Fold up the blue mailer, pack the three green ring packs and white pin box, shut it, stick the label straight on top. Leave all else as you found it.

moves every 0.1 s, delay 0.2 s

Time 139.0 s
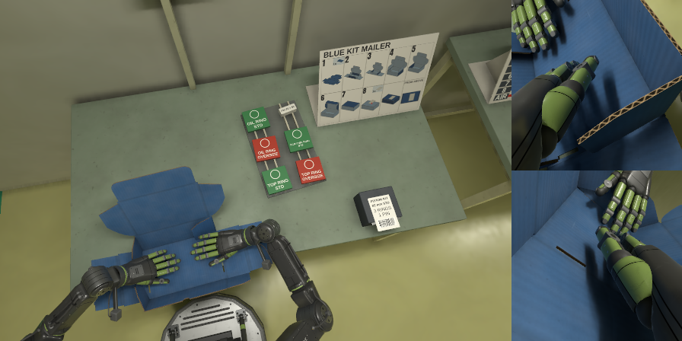C570 R468793280463593492410462480030t555604574i526643597m505654602r482645597l460623585e543766229 L408785259485599496408484465030t556396575i526357597m504345600r482356597l460378585e341759208

hold
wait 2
R498500501
Lm499530524
hold
hold
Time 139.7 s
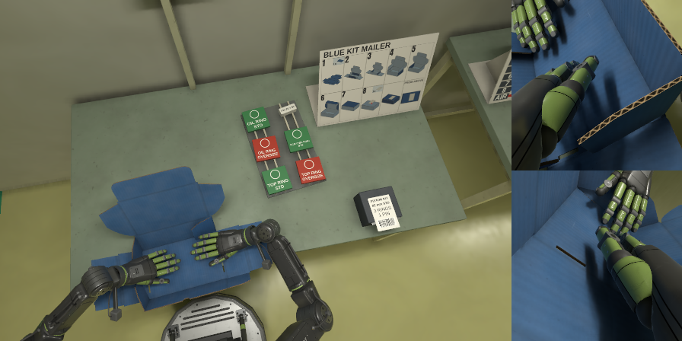C570 R468793280463593492410462480030t555604574i526643597m505654602r482645597l460623585e542766229 L409785259485599496408484465030t556396575i526357597m504345600r482356597l460378585e341759208

R502486495500500499500
R506472490500500498500
R508466490500500498500
R508466492
R508466495 Lm500530524
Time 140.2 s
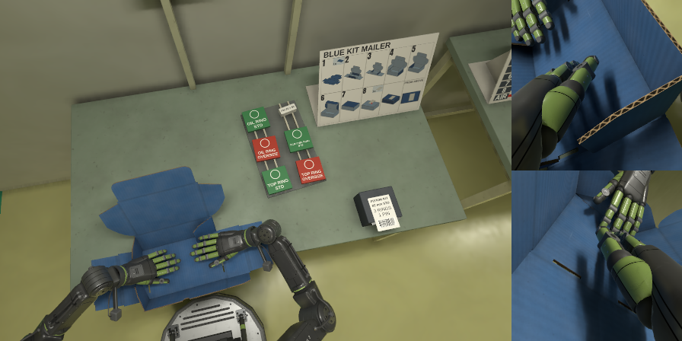C570 R470785278465593493409464480030t555604574i526643597m505654602r482645597l460622585e547762228 L408785259485599496408484465030t556396575i526357597m504345600r482356597l460378585e341759208

R512468497499500501500
R527479494
R545492490
R554498487
R553499485 Lm499530524
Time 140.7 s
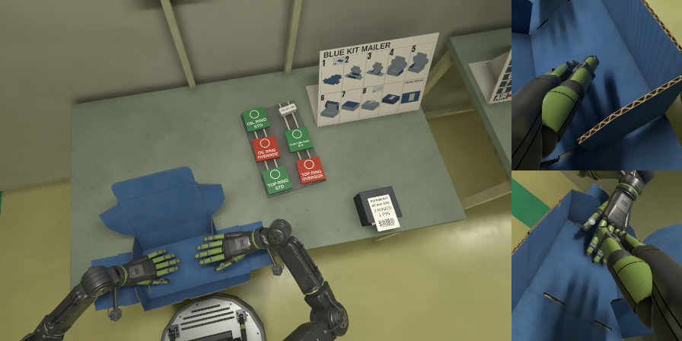C570 R478771275464593492409463480030t555604574i526643597m505654602r482645597l460622586e553757227 L408785259485599496408484465030t556396575i526357597m505345600r482356597l460378585e341759208

R548501477
R542504468
R535506459499500500500
R528510454
R521519457
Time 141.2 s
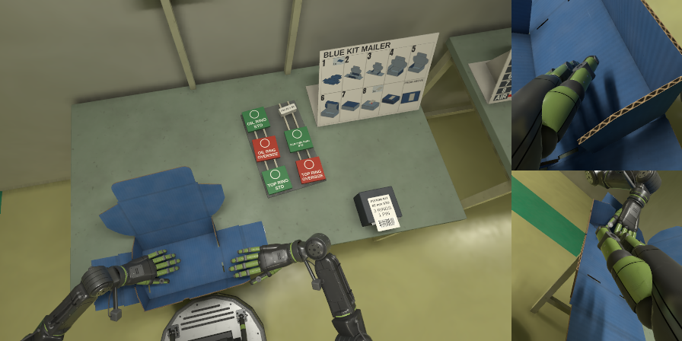C570 R505771263464593492409463480030t555604574i526643597m505654602r482645597l460622586e566748207 L408785259485599496408484465030t556396575i526357597m504345600r482356597l460378585e341759208

R515529465
R504542483
R495548498
R494532504
hold
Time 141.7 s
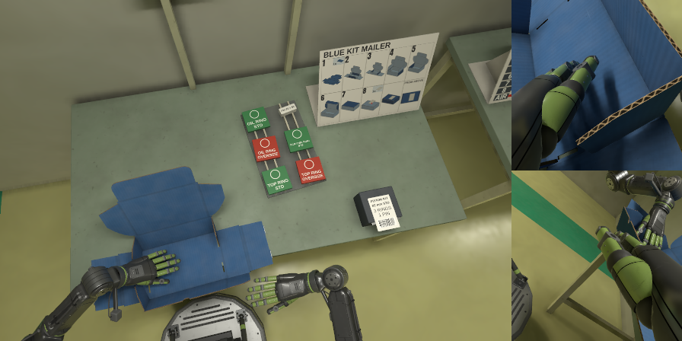C570 R515786244463592492410462480030t555604574i526643597m505654602r482645597l460622586e561754184 L409785259484599496408484465030t556396575i526357597m504345600r482356597l460378585e341759208

Lm500530524
R499499500
hold
R499500503
R498499507
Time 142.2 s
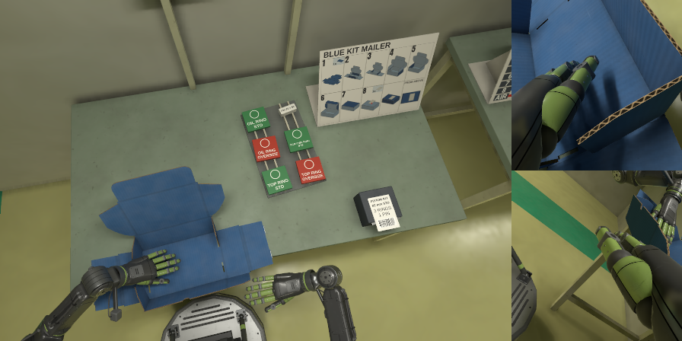C570 R514792245463593492410462480030t555604574i526643597m505654602r482645597l460622586e561755185 L408785259484599496408484465030t556396575i526357597m504345600r482356597l460378585e341759208

R496497519500499498500
R493495530501499497500
R488496535
R483498534500500499500
R477499529r499500501
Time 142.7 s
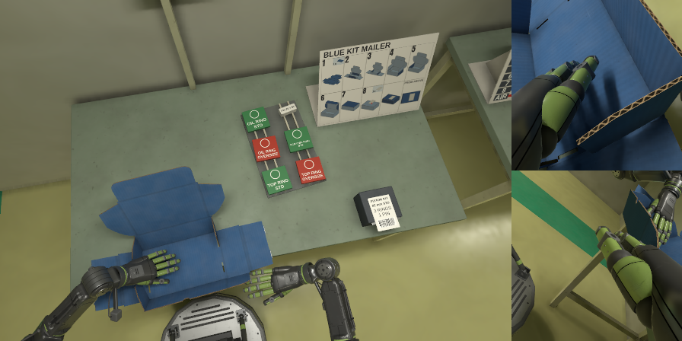C570 R512791254465594492409465479030t555604574i526643597m505654602r483645597l460622586e561756196 L409785259484599496408484465030t556396575i526357597m504345600r482356597l460378585e341759208

R471499524
R466499515
R463500508r498500499
R462502506500501501500m499501499r499500500 Lm500530524
R463504508500501502500
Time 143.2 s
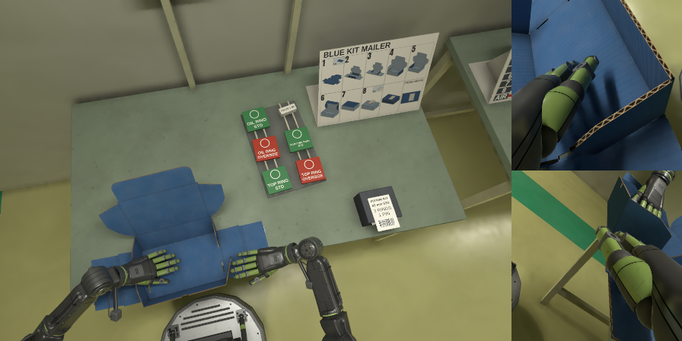C570 R498790266466594492409465479029t555604574i526643597m506653602r482645598l460622586e556761209 L408785259484599496408484465030t556396575i526357597m504345600r482356597l460378585e341759208

R463505509500500502500i501501499m499500500r501500500
R464506508500500502500m499500500
R464503500i502501499
R467501493t499500500i501499500m500499500
R479500493i500500499m501500500
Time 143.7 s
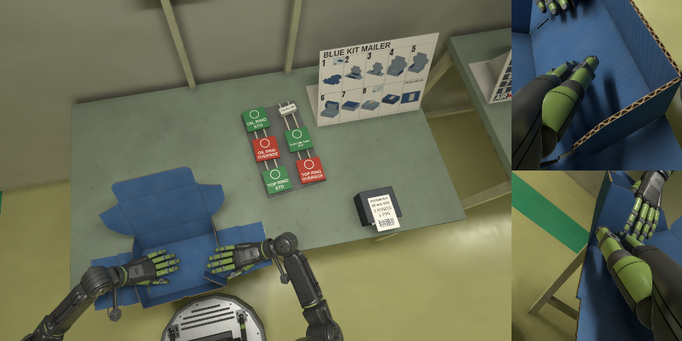C570 R480793270463593491410462480030t555604574i526644596m504654601r483645598l460622586e548767215 L408785259485599496408484465030t556396575i526357597m505345600r482356597l460378585e341759208

R492499497i499500500m501499500
Rt502500500
Rt503500500i500499501
Rt502500500
Rt503499500
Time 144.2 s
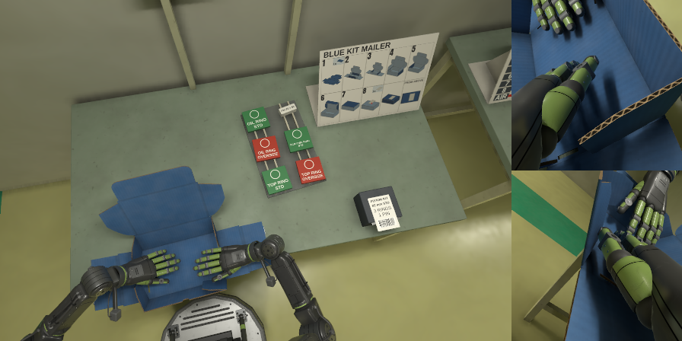C570 R471793267463592491410462480029t553605574i527644596m505653602r483645597l460622586e545769216 L408785259485599496408484465030t556396575i526357597m505345600r482356597l460378585e341759208

Rt503499500
Rt504499500
hold
Rt504498500 Lm499529524
R503500501t502499500
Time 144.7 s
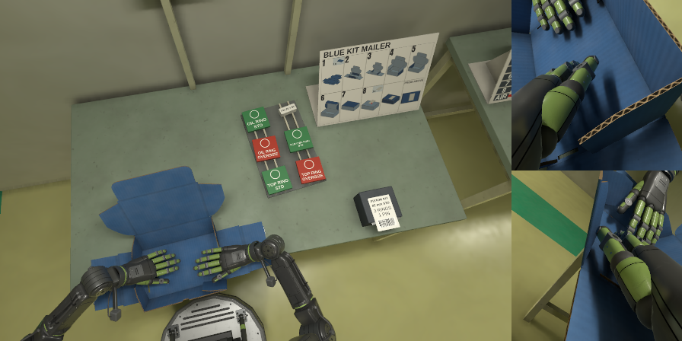C570 R471793268463592492410462480029t555604574i527643597m505653602r483645597l460622586e545769216 L408785259485599496408484465030t556396575i526357597m505345600r482356597l460378585e341759208

R518500508
R535499514 Lm499530524
R543498516
R544497515t500500501
R544495512499501501500t499501500
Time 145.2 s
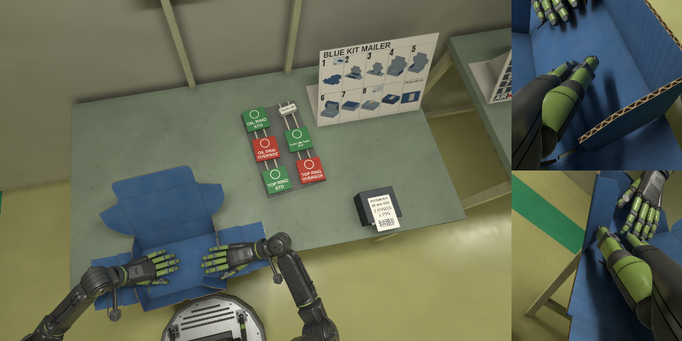C570 R479793270463592492410462480029t556603574i527643597m505653602r483645597l460622586e548767216 L408785259485599496408484465030t556396575i526357597m504345600r482356597l460378585e341759208

R543491509499502502500
R537481503499502504500
R528470497498500506500t501500500
R516462493498499508500
R507461491498498508500t499500500
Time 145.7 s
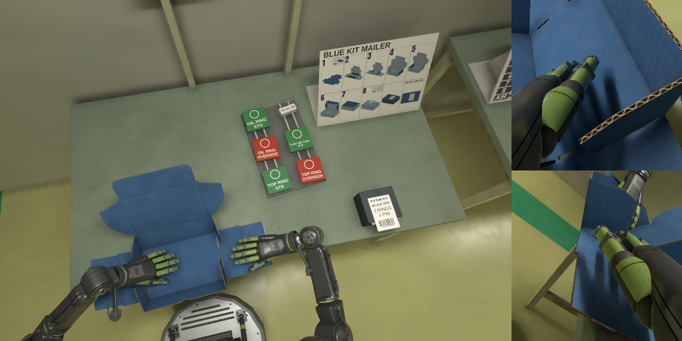C570 R504786275457590492412456482029t556604574i527643597m505653602r483645597l460622586e557759215 L408785259485599496408484465030t556396575i526357597m504345600r482356597l460378585e341759208

R501475494498498505500t497501500
R499491498t496501500
Rt499500500 L494512498
hold
hold
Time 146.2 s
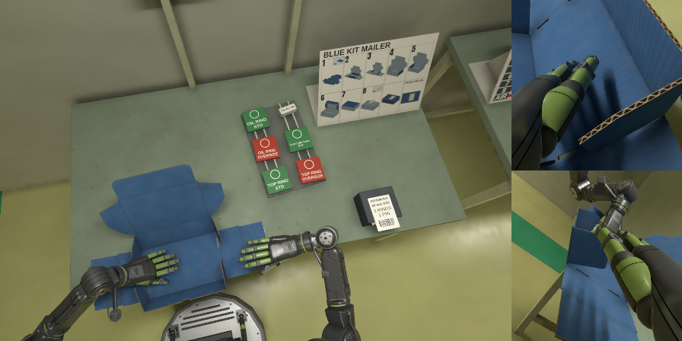C570 R507773272449585488417448481028t554605574i527643597m505653601r483645597l460622586e559756214 L408785259485599496408484465030t556396575i526357597m504345600r482356597l460378585e341759208

hold
R482502495501500501500
R466503489502499503500
R460504485503499504500
R463505487503499504500
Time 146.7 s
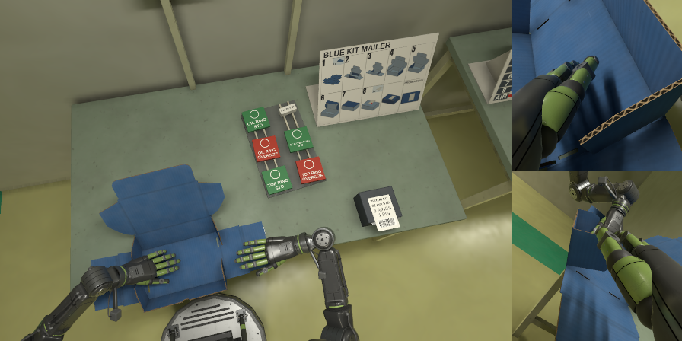C570 R500774269447584489418446480029t555604574i527643597m505653601r483645597l460622586e557759212 L408785259485599496408484465030t556396575i526357597m504345601r482356597l460378585e341759208

R477511492
R491516498
R495514506
R492508511
R491506513m500499502
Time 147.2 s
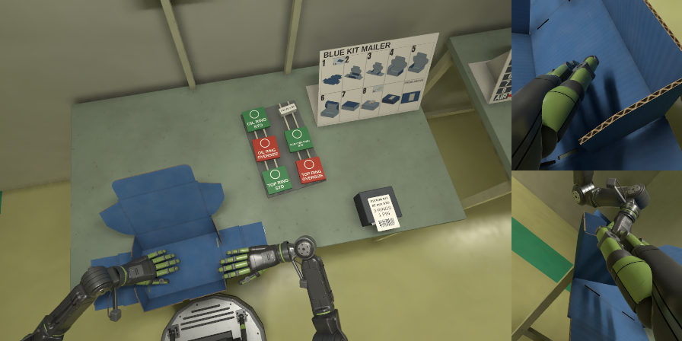C570 R489780266444583491420444478030t555604574i527644596m505653601r483645597l460622586e552765210 L408785259485599496408484465030t556396575i526357597m504345601r482356597l460378585e341759208

R490507513m500500501
R490507512
R490507511500500499500i500498503
R489505510498500498500
R489503508496500497500i500497505
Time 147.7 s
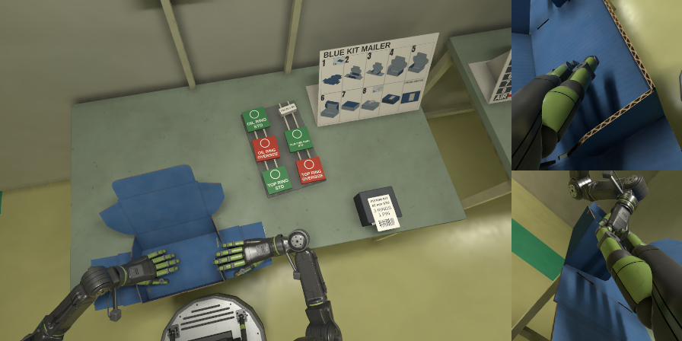C570 R485782272444582490421443478031t555604574i527646593m505654602r483645597l460622586e549766215 L408785259485599496408484465030t556396575i526357597m504345601r482356597l460378585e341759208

R493504506497500497500i499496506
R499507503499501496500i499497504
R502508501501501495500i500499501
R503509501501500495500i501499501
Ri503498502
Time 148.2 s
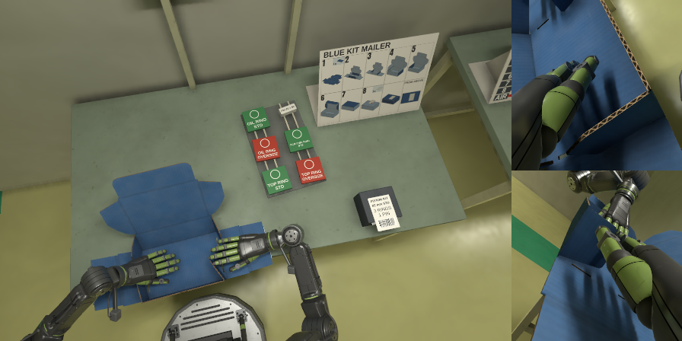C570 R483785275448585488418447480031t555604574i524646594m505654602r483645597l461624584e546767219 L408785259485599496408484465030t556396575i526357597m504345601r482356597l460378585e341759208

R500506500i504496505
Rl498497503
Ri505495505l497497504
R500504499i505495506
R501496497i506494506l497496505
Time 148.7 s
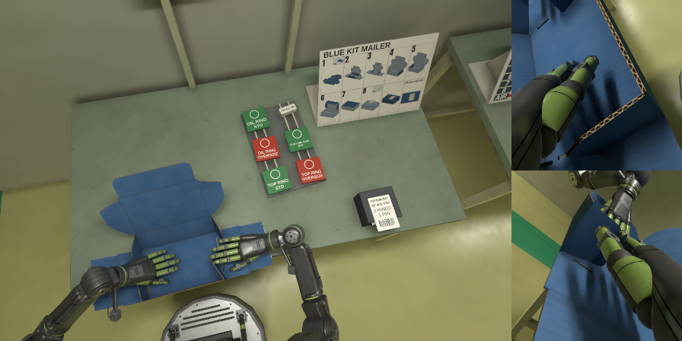C570 R483786275448585489417447480031t555604574i523647593m504654602r483645597l461625583e547767219 L408785259485599496408484465030t556396575i526357597m504345601r482356597l460378585e341759208

R503486494499499498500i506494506l497497503
R504480492500500499500i507495504l498497503
R503478492501500500500i506498501l500501499
R501485495i503501497l501503497e508494498
R500494499i498504496
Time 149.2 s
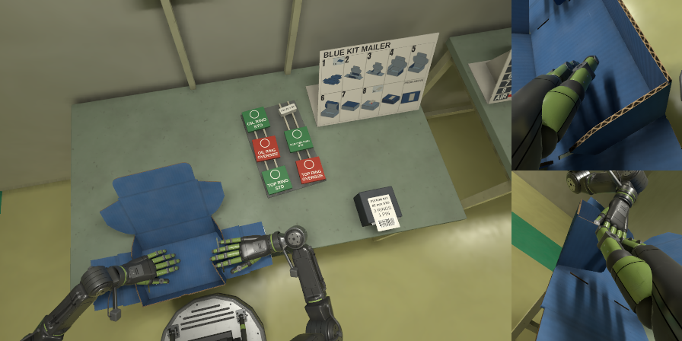C570 R485778272449585489417447481027t555604574i530638603m505653602r483645597l459620589e550765217 L408785259485599496408484465030t556396575i526357597m504345601r482356597l460378585e341759208

R499499501i496504495l501502498
Rl500502498
Ri499503496
Ri500503496
hold
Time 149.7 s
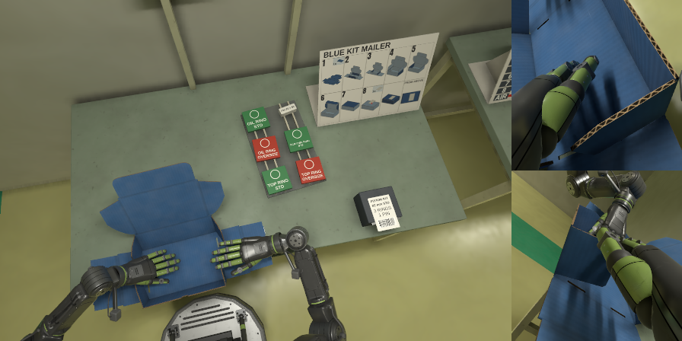C570 R485777272449585489417448480028t555604574i526640601m505653602r483645597l460624585e551764217 L408785259485599496408484465030t556396575i526357597m504345601r482356597l460378585e341759208

hold
hold
R498503496500500502500
R498507492501499503500
R497509490502499503500
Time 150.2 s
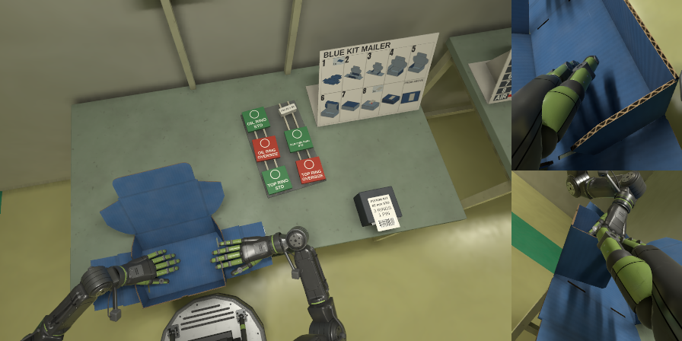C570 R485777272448585489417447480028t555604574i526640601m505653602r483645597l460624585e551764217 L408785259485599496408484465030t556396575i526357597m504345601r482356597l460378585e341759208

R496509491502499503500
R495510498i502501498
R494510506i503500499
R492511510i504499501
R492511511i504498502
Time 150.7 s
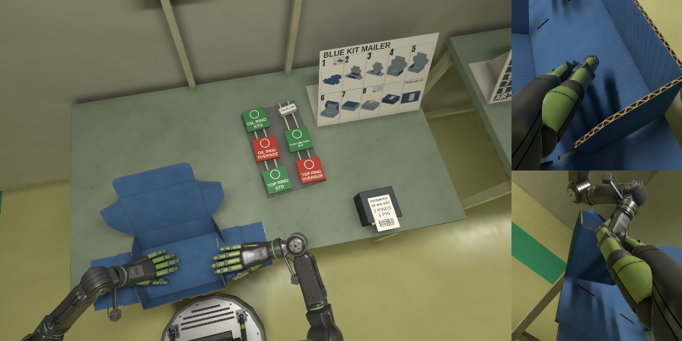C570 R483781269443582490421442479031t555604574i524646593m505653602r483645597l460624585e549767213 L408785259485599496408484465030t556396575i526357597m504345601r482356597l460378585e341759208

R494508510499500497500i505497502
R495506508496500496500i505497503
R498507505498499495500i505496503
R501509502500499495500i504496503 Lm500530523
R503511501502499494500i504496502
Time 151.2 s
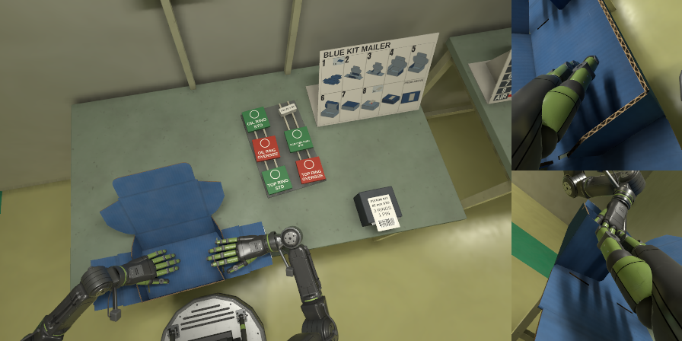C570 R480783274445583487419444481031t555604574i526646593m505653602r483645597l460624585e546767219 L408785259485599496408484465030t556396575i526357597m504345601r482356597l460378585e341759208

R503512500502499494500i505497502
R502510499i506496503l500499500
Ri506494506
R500505498i506492509
Ri506491511m500498502l500501498 Lm499529523
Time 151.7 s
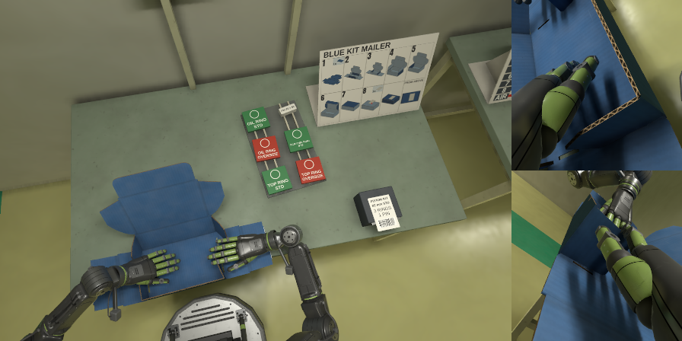C570 R482786275449585488417447482034t555604574i526650586m504655600r483645597l460622587e547767219 L408785259485599497408485465030t556396575i526357597m505346601r482356597l460378585e341759208

hold
Ri506491512m500498502l500502497 L494511497
R500506499503498498500i507490513m500498502l500502496 L496506498495499508500
R500507499504498498500i507489514l499502496 L498500499496499506500
R500508499504498498500 L498496500497500504500
R500509498505498498500i507487515m500499502l499502496 L499493501498500503500m499526518
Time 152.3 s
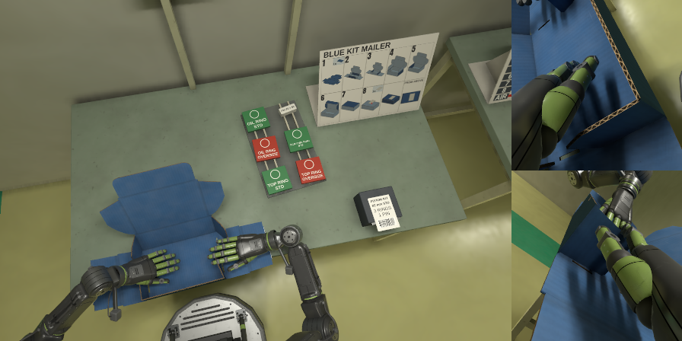C570 R482786276448585489417447481032t555604574i526650587m504653602r483645597l461621588e546767219 L409783260485599496408485465028t556396575i526357597m504350606r482356597l460378585e341759209

R500509498505498498500i507486517l499502495 L500490501499500502500m499519512
R500510498505498497500i507485518m500499501l499503495 L500485500500500501500m500514507
R500510497504498497500i507484519l499502495 L494471494501499498500m500500501
Rl500501500 L486455489501498494500m500481488
Ri506481522l500498503 L479450486501498492500m500476482
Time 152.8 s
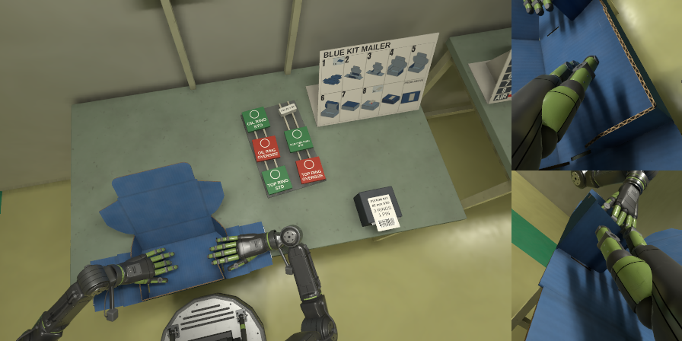C570 R481786276447584493418446479033t555604574i527651586m504653602r483645597l460623583e546768218 L409777260486599497407486465016t556396575i526357597m504374623r482356597l460378585e341757211

Ri506480523m500499502l500498503 L473454485501499492500m501482484e478484484
Ri506479523 L461469485503501490500e474488463
Ri506478523m500499501 L451487486503503488500m500496496
Ri506478524 L445498486504504487500m500498498
Ri505476524m501500500 L443503488504504487500e483490437
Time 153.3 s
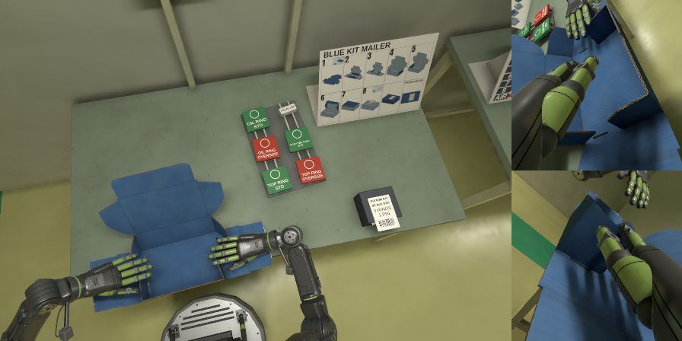C570 R481786276446584493419445478033t555604574i528650587m504653602r483645597l460623585e546768218 L394756253503600502407504464029t556396575i526357597m504348603r482355597l460378585e330749202

Ri505475525 L443505488504504487500e493495447
R501511498m500501499l500500501 L444506489504504487500e500500460
Ri505475524 L445512489504503487500e505506470
L449519488504502488500
Ri505475524l500500499 L462530486504496489500
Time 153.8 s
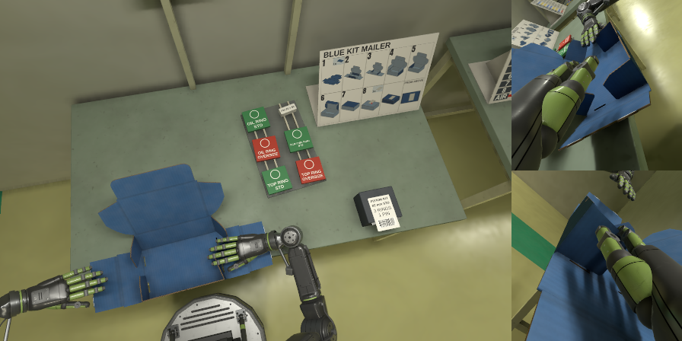C570 R481786276445583493419445478032t555604574i527649590m505653602r483645597l460623585e546768218 L361759245531594510410533472030t556396575i526357597m504347602r482355597l460378585e324747169

Ri505474524l500499500 L476539485504489489500
L495540484504483491500
L509537485504478493500
L516533485503475494500
Rl500502496 L516530486503476494500
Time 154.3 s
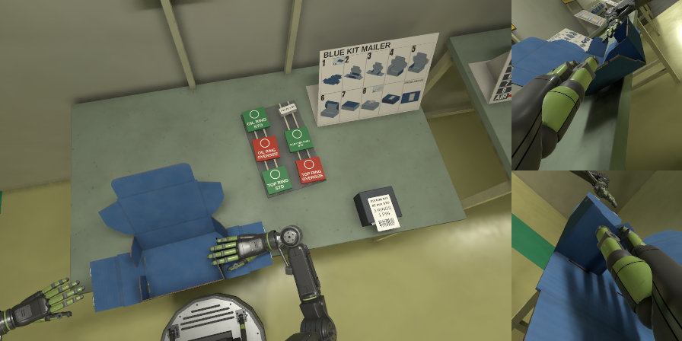C570 R481786276445583492419445479032t555604574i527648591m504654602r483645597l461620589e546768218 L352775238545586525424551460030t556396575i526357597m504347602r482355597l460378585e334757156

L510518492502485496500
Rl499503495
Rl499503495
Ri504474524l499503495
L501500501
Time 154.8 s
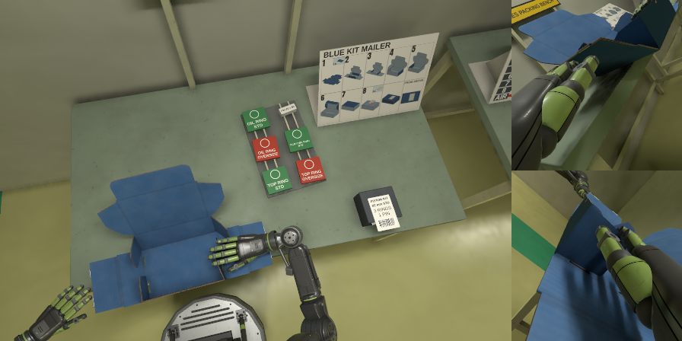C570 R481785276445583493419445478032t555604574i528648591m504654602r483645597l461621588e546768218 L356785234541582540441558443030t556396575i526357597m504347602r482355597l460378585e354767140

Rl499502497
hold
R502513498502500494500 L504502502500499500500
R502513498502504494500 L511509503500498500500
R503513497503508494500 L518514505500497500500
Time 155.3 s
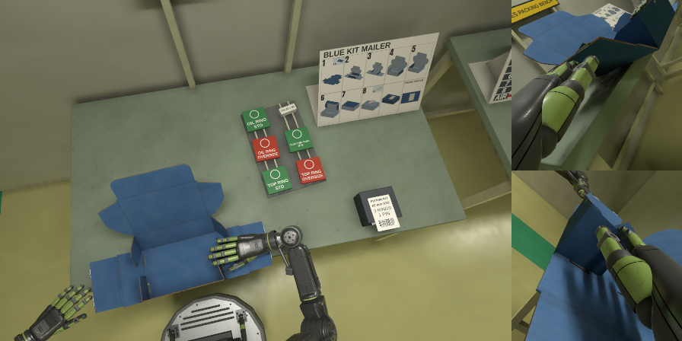C570 R481785276445583493419445479032t555604574i527648591m504654602r483645597l460621587e546768218 L357785234541582540441558443030t556396575i526357597m504347602r482355597l460378585e354767140

R503513496503509494500i504474524l500502497 L520516505500497500500
R503512496502507494500 L518510507500500500500
Ri505473524 L513494510500508501500
Ri504473524 L508480514500515501500
R501513499502499494500i504473524 L506476515499518501500
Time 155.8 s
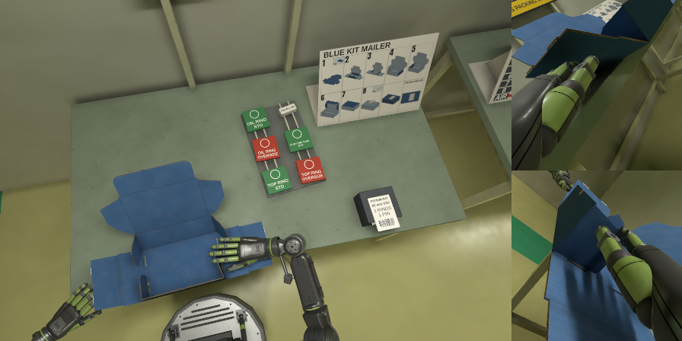C570 R482785275445584500417445491031t555604574i527647592m504654602r483645597l461621588e547768211 L366790237542582539440557444030t556396575i526357597m504347602r482355597l460378585e358770141

R501513499 L508477515499518501500
Ri504472524l499502498 L511479516499518501500
Ri503471524l499502497 L514481517499517501500
R501513498502499494500l499502497 L516483518499517501500
L521484517500514500500
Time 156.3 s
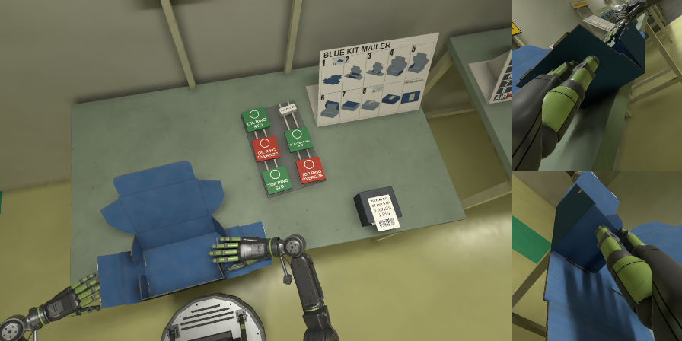C570 R481785276445584501417445491031t555604574i527646593m504654602r483645597l460622586e547768211 L371779245551583523424555466029t556396575i526357597m504347602r482355597l460378585e342767159

Rl501500500 L529487514500507500500
Rl500499501 L531490509m500499499
L519494505
L506498502m500499498
hold
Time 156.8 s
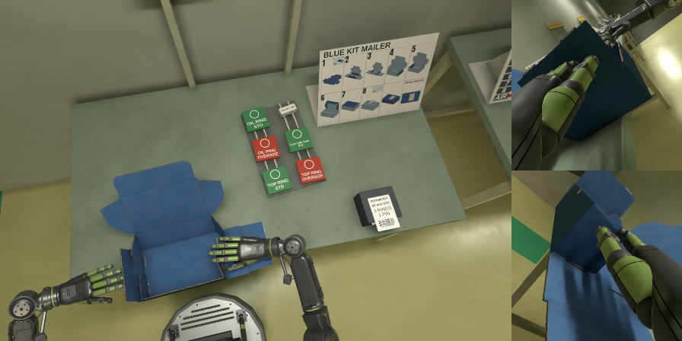C570 R481785276445583501417445491031t555604574i527645594m504654602r483645597l460623585e547768211 L383773250553584515420555476029t556396575i526357597m504347602r482355597l460378585e341767171

hold
hold
Ri504473522 L507498506500501500500m500498499
L513496511500502501500
L517500511m500499500
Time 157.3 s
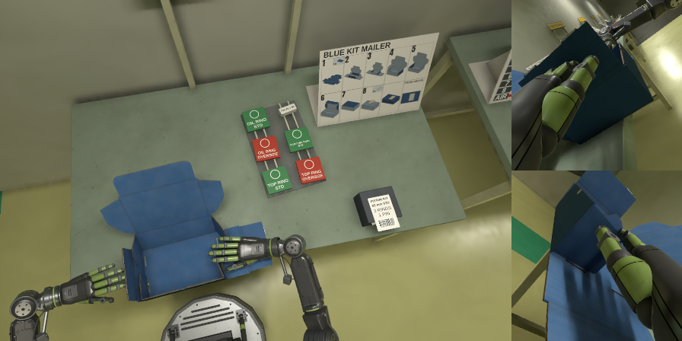C570 R481785276445583501417445491030t555604574i527645594m504654602r483645597l460622585e547768211 L384773251553583515420555477030t556396575i526357597m504346601r482355597l460378585e341768172

L518507507m500501501
L515512504499500502500m499503503
Ri504474522 L511516504m499504504
L507520503m499505505
L504522502m499501501
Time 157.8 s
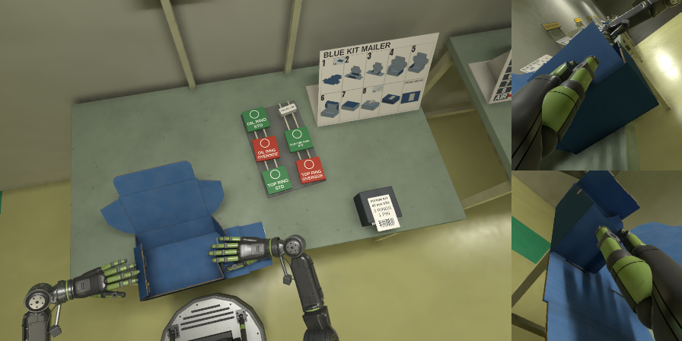C570 R481785276445583501417445491030t555604574i527645594m504654602r483645597l460622585e547768211 L392776255552584515419554478030t556396575i526357597m505345601r482355597l460378585e344770176

L504522504501498498500m499505505
L504523507502497493500i501500500m500502502
L505524509502496491500i500502502m499506505r500500501
L504523510501496492500i499503504m498503502
L502518508499497496500i498504505m497505504r498502503
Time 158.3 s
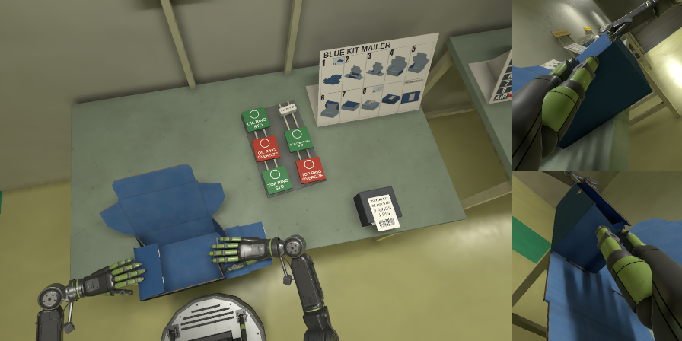C570 R481785275445583501417445491031t555604574i526646594m504654602r483645597l460622585e547768211 L395785256562576520427565479034t556396575i529352591m507343597r484352593l460378585e351775173

Li496504506m496507507r498506507
Ri506473522 L498510504i495507509m496509510r497507509
Li494508511m496511512r496507509
R501512499 Li494509512m495509511
R501505499501499496500i506474522 Li494510512m495513514r496509511
R501496500501499497500 Li494511513m495510512r496510512
